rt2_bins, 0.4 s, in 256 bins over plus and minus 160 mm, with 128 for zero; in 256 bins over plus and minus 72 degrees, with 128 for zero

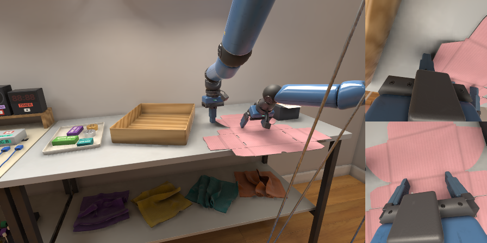R 565 -3 761, 63 -1 -77, -1 -100 0, 94. L 638 172 769, 1 0 -100, 16 -99 0, 0. Base. Camera -321 458 1121, 93 -13 -34, -15 -99 -3

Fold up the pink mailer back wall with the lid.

0 108 129 145 128 127 128 0 128 128 128 128 128 128 254 128 128 128
